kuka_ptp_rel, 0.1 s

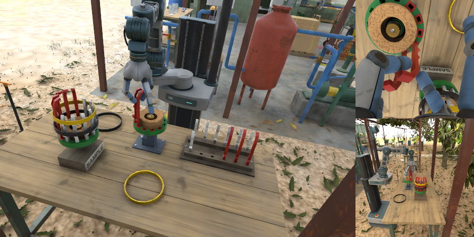R joints 53 -68 12 90 1 77 47, 525 -39 278, 0 0 -100, 84 -55 0, 16, tips 0 -19 157, 99 0 155, 0 16 157, -98 0 155. Torso joints 565. Base. Camera 1211 314 714, -80 -21 -56, -32 94 10

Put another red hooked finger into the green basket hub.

PTP_REL {A1 -0.06, A2 0.06, A3 -0.29, A4 -0.15, A5 0.02, A6 0.44, A7 -0.02}
GRIP(52.6)
SET_thumb({thumb_x 0.0, thumb_y 1.2, thumb_z 1.1})
SET_index({index_x 3.6, index_y 0.0, index_z -1.7})
